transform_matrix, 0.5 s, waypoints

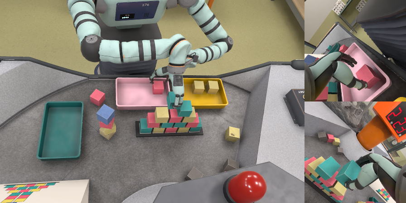R 595 55 260, 0 0 -100, 99 -17 0, 45, tips 12 9 104, 18 67 105, 4 67 105. L 381 81 87, 0 0 -100, 17 99 0, 57, tips 13 -5 105, 18 -74 106, 3 -74 105. Base. Camera 1037 -256 1031, -49 24 -84, 25 96 13
right matrix: 0.166 0.986 0.000 0.595 0.986 -0.166 0.001 0.055 0.001 0.000 -1.000 0.260; gripper: 0.045; thumb: 0.012 0.009 0.104; index: 0.018 0.067 0.105; middle: 0.004 0.067 0.105
left matrix: -0.986 0.166 -0.005 0.381 0.166 0.986 -0.001 0.081 0.004 -0.002 -1.000 0.087; gripper: 0.057; thumb: 0.013 -0.005 0.105; index: 0.018 -0.074 0.106; middle: 0.003 -0.074 0.105
base: 0.000 0.000 0.000

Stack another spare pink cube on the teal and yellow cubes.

right matrix: 0.166 0.986 0.000 0.595 0.986 -0.166 0.001 0.051 0.001 0.000 -1.000 0.259; gripper: 0.031; thumb: 0.014 0.025 0.102; index: 0.018 0.056 0.104; middle: 0.003 0.062 0.104
left matrix: -0.986 0.166 -0.005 0.381 0.166 0.986 -0.001 0.080 0.004 -0.002 -1.000 0.086; index: 0.017 -0.075 0.106
base: 0.000 0.000 0.001
